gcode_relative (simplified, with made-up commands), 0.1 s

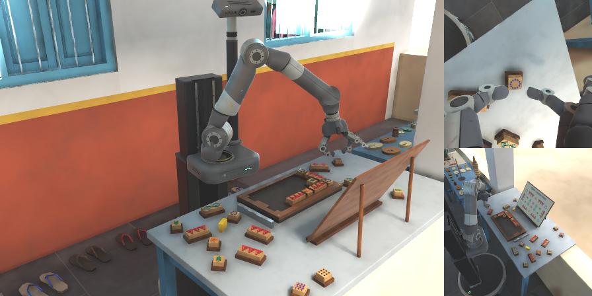R 306 499 934, 10 20 -97, 43 88 23, 32, tips 0 -29 158, 30 124 157, 0 27 160, -30 125 157. Base. Camera 1534 -842 1652, -80 47 -36, 51 86 -2

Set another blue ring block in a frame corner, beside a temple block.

G91 G1 X0.5 Y-0.8 Z-9.3
